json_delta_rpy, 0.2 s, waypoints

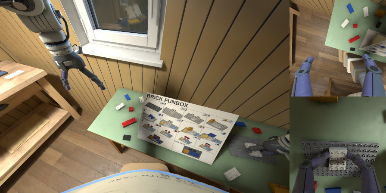R 220 -609 28, 0 0 -100, 18 98 0, 41, tips 0 -29 146, 0 29 145. L 400 251 344, 0 0 -100, 0 -100 0, 126, tips 0 75 146, 0 -74 147. Base. Head 0 48. Camera 96 -2 622, 67 0 -74, 0 -100 0

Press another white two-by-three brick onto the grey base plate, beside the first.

{"right": {"position": {"x": 0.1, "y": 0.1, "z": 1.0}, "rotation": {"roll": -0.1, "pitch": 0.0, "yaw": 0.0}, "grip": 0.21, "thumb": {"thumb_x": 0.0, "thumb_y": 20.0, "thumb_z": -6.0}, "index": {"index_x": 0.0, "index_y": -28.0, "index_z": -9.0}}, "left": {"position": {"x": 0.0, "y": 0.0, "z": -0.1}}, "head": {"pan": 0.0, "tilt": 0.2}}
